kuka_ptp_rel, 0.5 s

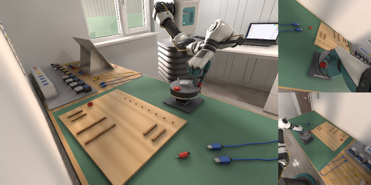R joints 46 -14 67 -48 -100 67, 596 -208 105, 0 0 -100, 32 -95 0, 8, tips 10 30 124, 15 63 125, 7 44 67, -10 40 59, -21 39 54. Torso joints 353. Base. Camera 1103 -545 387, -87 13 -48, 19 98 -9

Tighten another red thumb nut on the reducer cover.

PTP_REL {A1 2.46, A2 0.04, A3 -5.12, A4 -0.99, A5 -2.53, A6 7.67}
GRIP(0.0)
SET_thumb({thumb_x 2.9, thumb_y 0.4, thumb_z -0.2})
SET_index({index_x -0.1, index_y 0.3, index_z 1.0})
SET_middle({middle_x 0.1, middle_y 1.1, middle_z -3.2})
SET_ring({ring_x 0.1, ring_y 0.1, ring_z -1.6})
SET_little({little_x -0.5, little_y 1.0, little_z -1.1})
